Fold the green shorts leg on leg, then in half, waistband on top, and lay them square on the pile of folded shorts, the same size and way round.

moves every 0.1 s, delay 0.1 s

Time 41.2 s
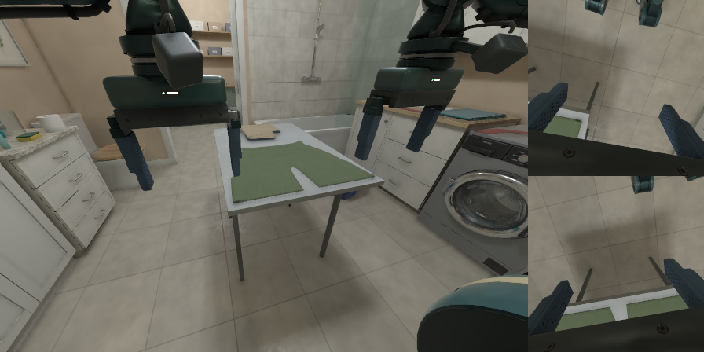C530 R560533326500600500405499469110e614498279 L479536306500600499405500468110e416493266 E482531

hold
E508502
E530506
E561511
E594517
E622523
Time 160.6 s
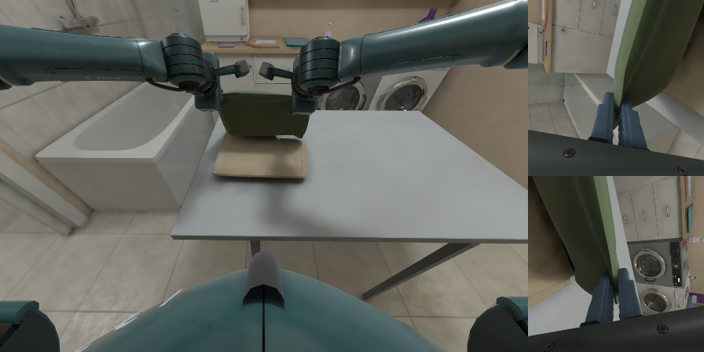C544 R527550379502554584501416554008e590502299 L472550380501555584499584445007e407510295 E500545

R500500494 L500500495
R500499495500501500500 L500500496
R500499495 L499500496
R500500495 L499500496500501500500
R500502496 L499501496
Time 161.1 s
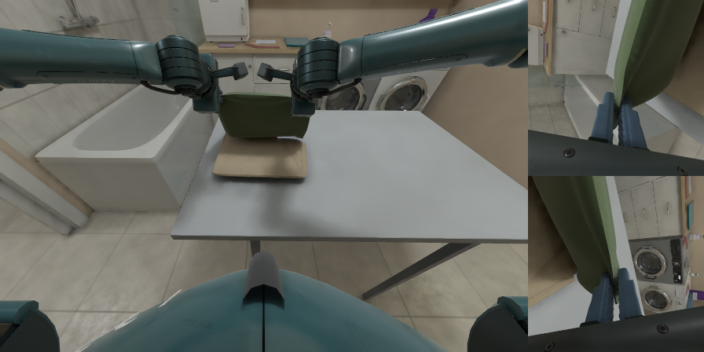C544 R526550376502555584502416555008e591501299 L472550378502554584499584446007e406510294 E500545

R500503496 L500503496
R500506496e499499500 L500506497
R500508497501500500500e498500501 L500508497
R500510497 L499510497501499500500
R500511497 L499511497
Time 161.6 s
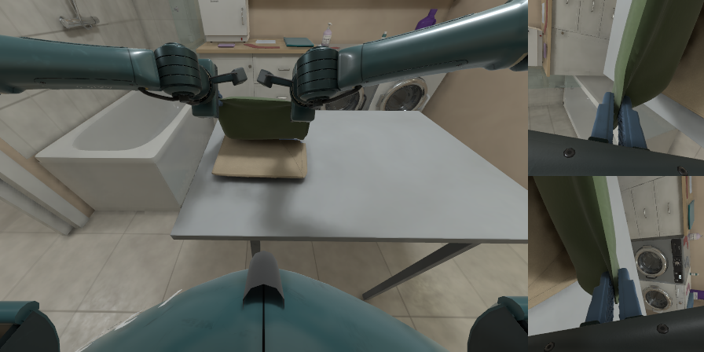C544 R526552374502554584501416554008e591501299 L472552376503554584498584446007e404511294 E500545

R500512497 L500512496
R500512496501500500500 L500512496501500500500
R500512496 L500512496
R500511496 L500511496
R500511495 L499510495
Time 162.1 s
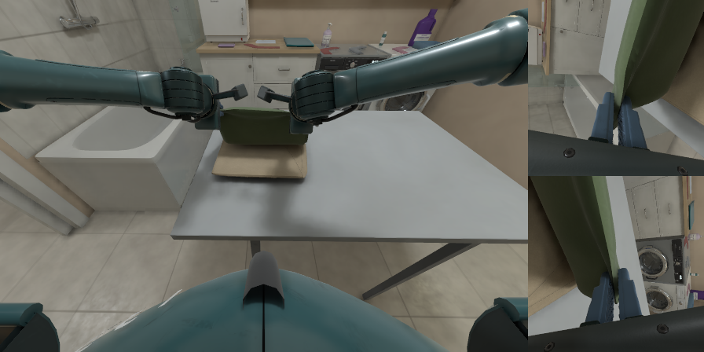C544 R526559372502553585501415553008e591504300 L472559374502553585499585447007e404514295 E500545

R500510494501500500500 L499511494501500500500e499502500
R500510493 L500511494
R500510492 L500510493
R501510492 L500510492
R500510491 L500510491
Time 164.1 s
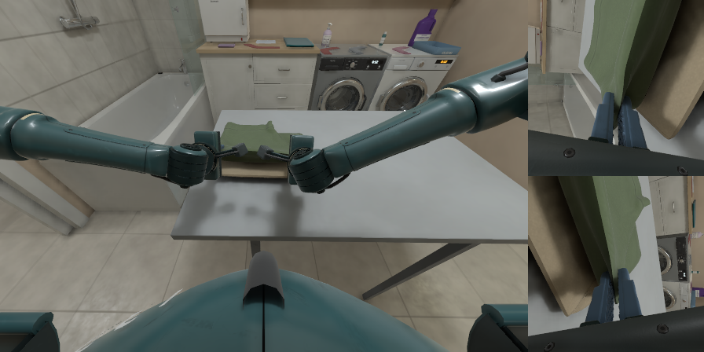C544 R526581356502550587501413550008e589515306 L471581357503550587498587450007e401526297 E500545

R500507495 L500507496e501500501
R500507496e497502502 L500506496
R500505497e497499501 L500505497
R500503498
hold
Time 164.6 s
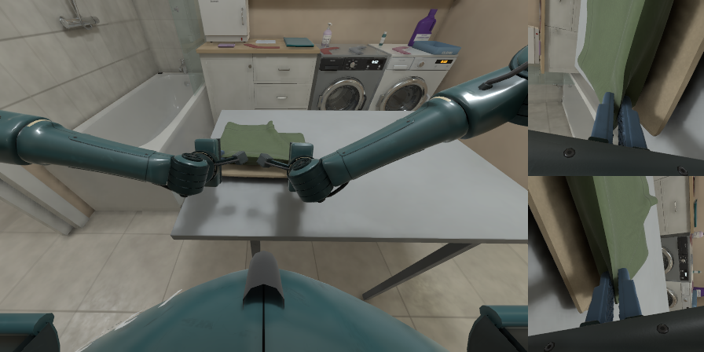C544 R526584354502550587501413550008e587516307 L471584355503550587498587450007e401527297 E500545

hold
hold
L500500500
hold
hold
L500501500
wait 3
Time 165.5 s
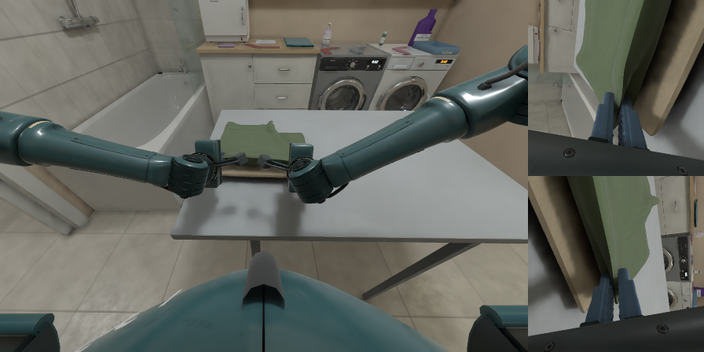C544 R526585353502550587501413550008e587516307 L471585355503550587498587450007e402527297 E500545

hold
R501502499 L500502499499500500500
R501504497499500500500 L500504498
R500505496498500500500 L500505497498500500500
R500505497498500500500 L500506497
R500505497498500500500 L500505497498500500500
R501505497498501500500 L500506497
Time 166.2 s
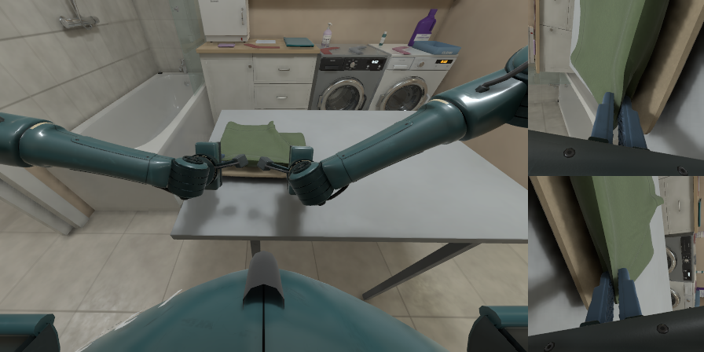C544 R526586352502552586501414552008e587517307 L471586354503552585498585448007e402527298 E500545

R500505496498501500500 L499506497498500500500
R500505497498500500500 L499506497
R500503498
L499504499
hold
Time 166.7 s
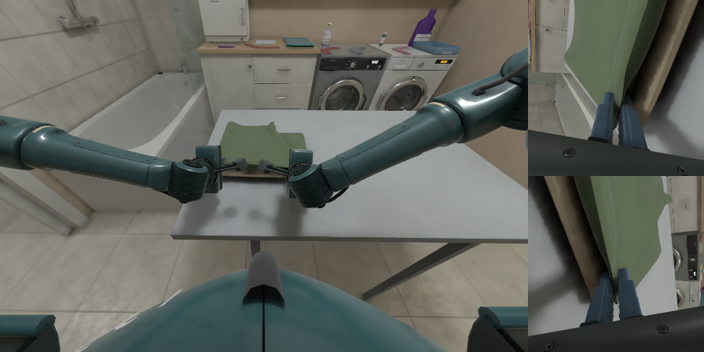C544 R526589351503554584501416554008e587518308 L472588352503553585498585447008e401528298 E500545

hold
L499501501499499500500
hold
R500501501
hold
hold
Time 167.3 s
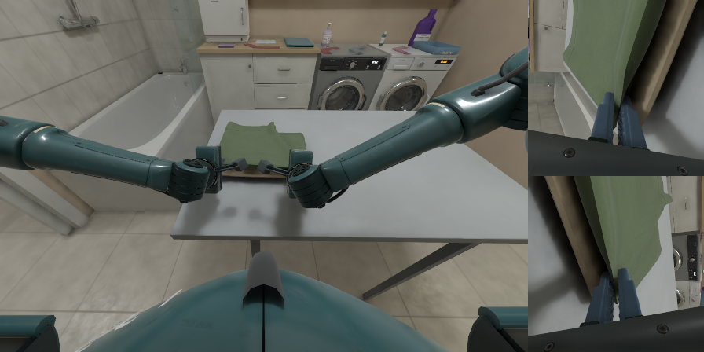C544 R526589351503554584501416554008e587518308 L471589352503554584499584446007e401528298 E500545

hold
R500499501500500500508 L500500501499500501508
R500498502500500500515 L500498502499500501516
R500497503 L500497503500500500500
R500496503500500500511 L500498502500500500509
R500496503 L500497503
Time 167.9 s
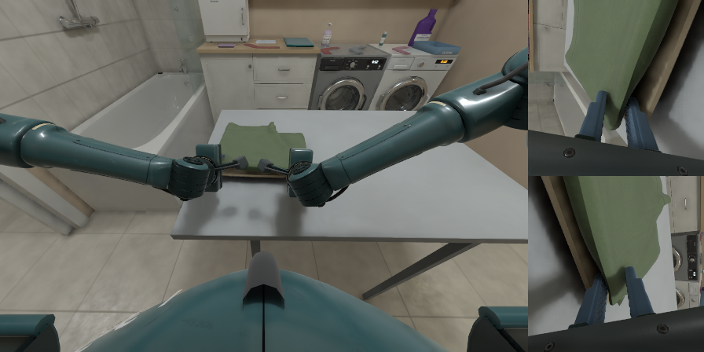C544 R526588351503554584501416554023e587517308 L471588353503555584498584445023e401528298 E500545

R500497503500500500507 L500498503499500500508
R500496503 L500496503
R500497502 L500498502
R500498498 L499498498
R500499493499500500500 L499499494
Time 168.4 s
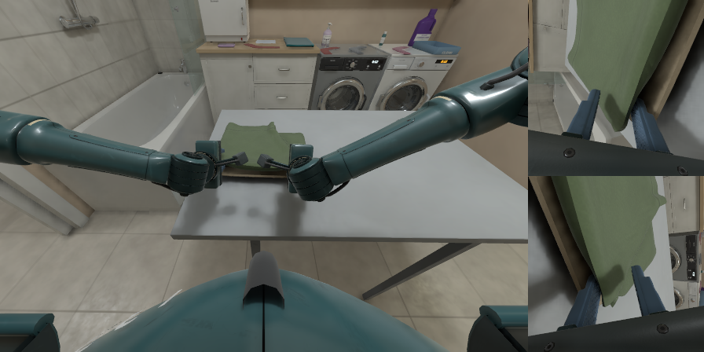C544 R526586353503554584501416554037e588516307 L471586354502555583498584445038e401527297 E500545

R500500491 L500499491
R500500491 L500500491499500500500
R500501491 L500501491
R499501490499500500500 L500500491
R499501490 L500500491
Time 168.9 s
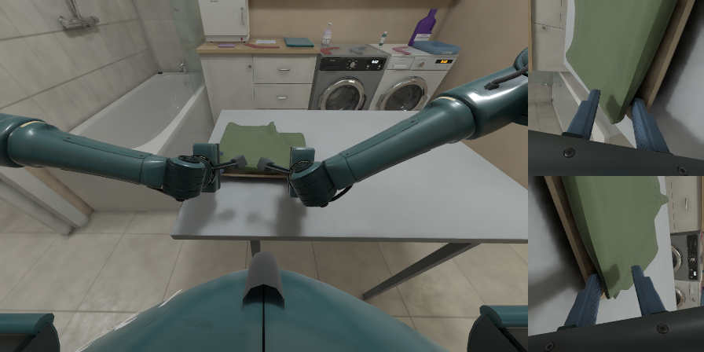C544 R526586348503555583502417555037e588516307 L471586350503556583498583444038e400527297 E500545

R500500491499500500500 L500500491499500500500
R500500491 L500501491e501497500
R500500491 L500501491
R499501491499500500500 L499500491
R499501491 L499501491499500500500
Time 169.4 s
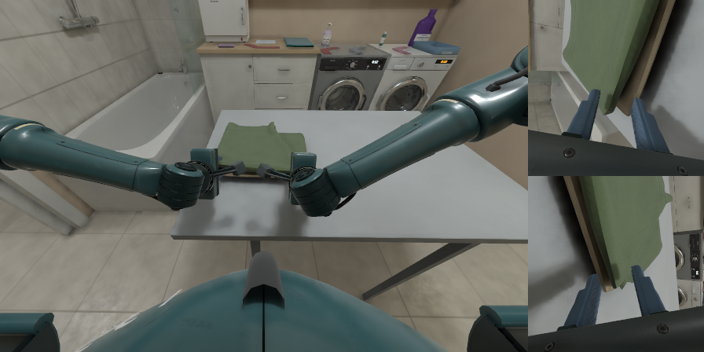C544 R526586343503556583502417556037e588516307 L471586345503556583498583444038e400526296 E500545

R500500491e497497500 L500501491
R500500492 L500501492499500500500
R500500495 L500500495
L500500498
L500500500
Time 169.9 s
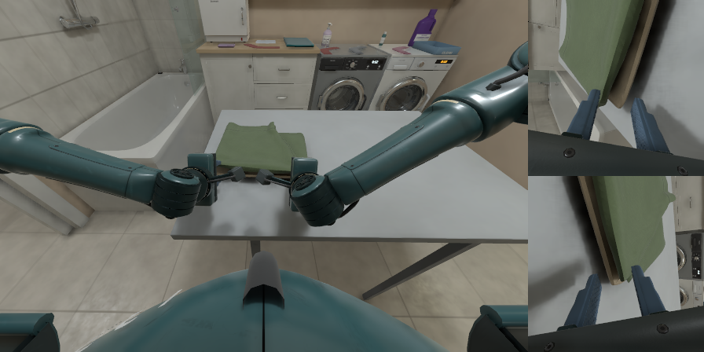C544 R526586339502557582501418557037e587515307 L471586341503557582498582443038e400527296 E500545

hold
R500501500499500500497 L500500500499500500496
R500503499495500500500 L500502499495500500500
R500504498490500500496 L500504498491500501497
R500504498488500501500 L500505498489500501500
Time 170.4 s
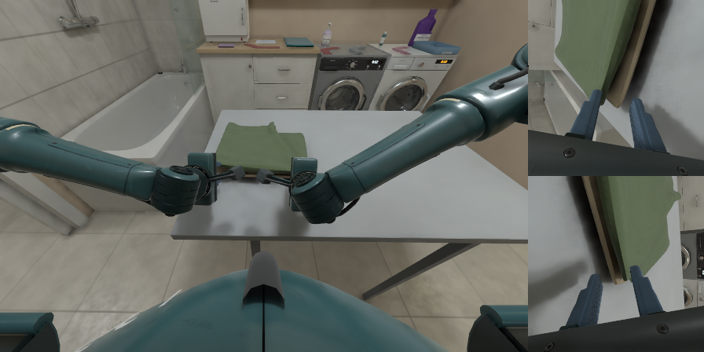C544 R526587339503561579502421561031e587515307 L471587340503561579498579439031e399526296 E500545

R500504497488500501497 L501505497488500500496
R501505497489500500500 L500504497488500500500
R500505497489500500496 L500504497488500500496
R500504497488500500500 L500505497488500501500e503492500
R500504497488500500497 L500505497489500501497
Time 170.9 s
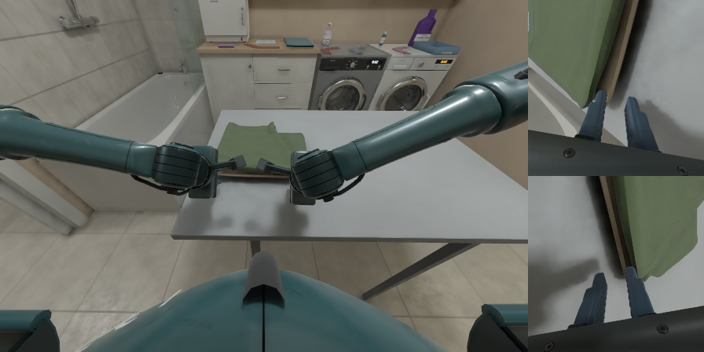C544 R526590337502577564502436577023e591514305 L471590339502577564498564423023e399523295 E500545

R500504497489499501500 L501504497489500500500
R500505497489499501500 L500504496488500500500
R501505498489500500500e502498498 L500504498489500501500
R500505499489500500497 L500505500489500501500
R500504501489500500500 L500505501490500500500
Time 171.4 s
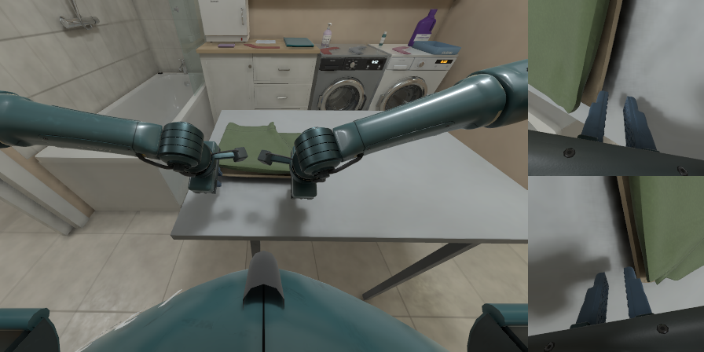C544 R526592336501589546502454589017e594514304 L471592337501589546498546411020e400521295 E500545

R500505501490500500500 L501505501490500500496
R500505500490500500500 L501505500490500500500
R500505500490500500500 L500505500490500501500
R501505501490500501500 L500505500489500501500
R501505501490500501496 L500505500489500500500
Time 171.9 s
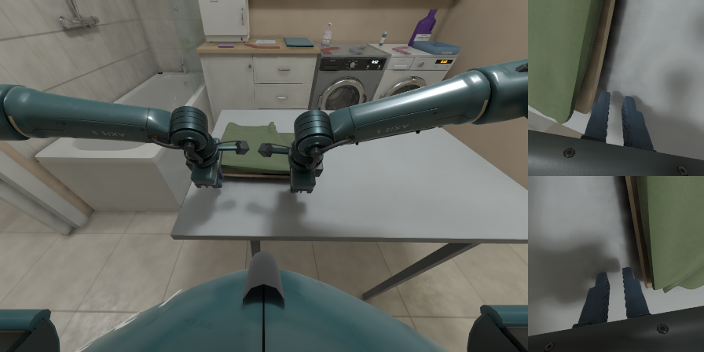C544 R526594336501596529503471596017e594516304 L471594338501596529498529404016e402522297 E500545

R500504500490500500500 L500505500490500500500
R500504500490500500500 L500504501491500500497
R500502502494500500500 L500502502494500500500
R501501505 L500501504e504497502
R500500505500499500500 L501500504e505496502
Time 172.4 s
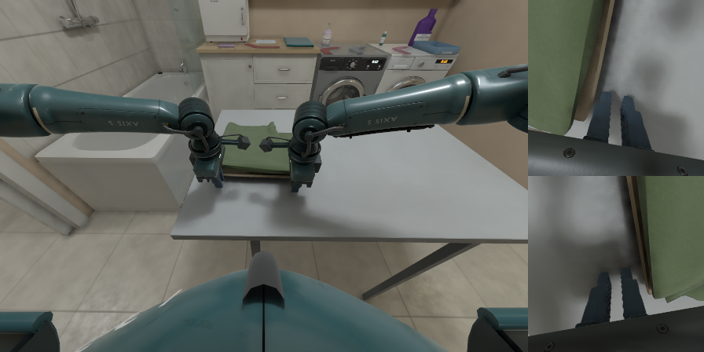C544 R526596337500599514503486599013e593519305 L471596338501599513498513401013e405524299 E500545

R501500506 L501500505e504499502
R501500506 L500500504500499500500
R501500505 L500500504
R500500505500499500500 L501500504
R500500506 L501500505
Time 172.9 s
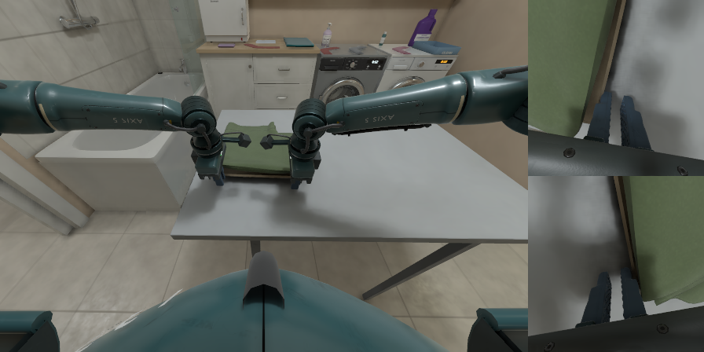C544 R526596340500599514502486599013e593519306 L472596340500599513498513401013e406523300 E500545

R500500506 L501500506501499500500
R501500505500499500500 L501500505
R501500506 L501500504500499500500
R501500507 L501500505
R500500506 L500500505
